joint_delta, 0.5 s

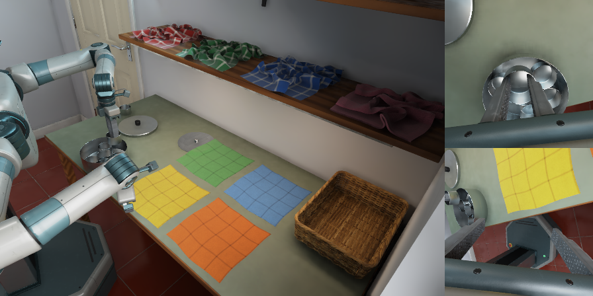R joints 92 104 -83 120 -52 81 -152, 359 -444 948, 11 60 -79, -16 -78 -61, 128. L joints 96 14 -89 121 96 -89 115, 427 -21 889, 0 0 -100, 14 -99 0, 32. Torso joints 587. Base. Camera 229 -1222 1647, 44 68 -58, 85 -52 4

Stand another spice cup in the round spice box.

L491500492500487504499508 B500500500
